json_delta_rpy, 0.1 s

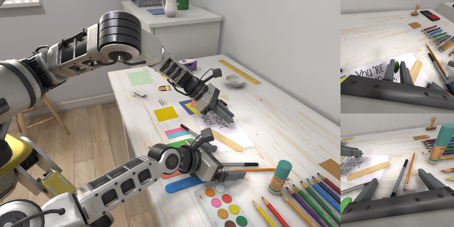R 574 285 20, 59 67 -45, 78 -62 9, 110. L 544 452 51, 81 6 -58, 7 -100 0, 15. Camera 607 -163 488, -34 74 -58, 91 41 -1

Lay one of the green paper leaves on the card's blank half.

{"left": {"position": {"x": 13.2, "y": -12.3, "z": -4.0}, "rotation": {"roll": 0.0, "pitch": -0.2, "yaw": 1.2}}}
